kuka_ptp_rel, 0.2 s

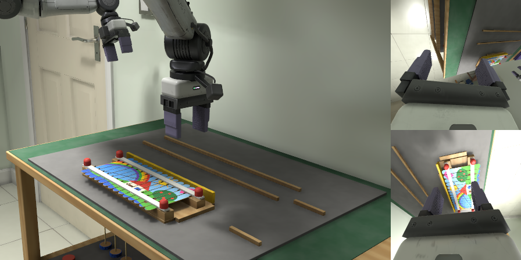R joints -46 67 -15 121 33 -53 118, 137 -420 195, 0 0 -100, -96 -28 0, 60. L joints -33 24 14 122 50 -85 15, 223 330 235, 10 -38 -92, 22 -89 40, 94. Torso joints 658. Base. Camera -268 -1322 492, 41 87 -29, 91 -42 1

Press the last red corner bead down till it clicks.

END
